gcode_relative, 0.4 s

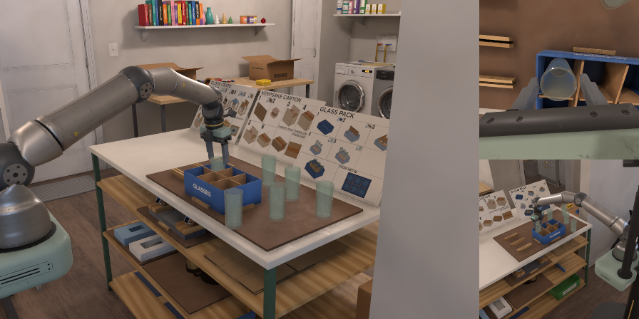R 743 198 126, 12 2 -99, 17 -98 0, 64. Base. Camera -97 -1024 614, 58 75 -32, 79 -61 -1

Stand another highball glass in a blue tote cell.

G91 G1 X51.7 Y-30.6 Z34.7 A1.9 B-11.8 C-1.4 S66.5
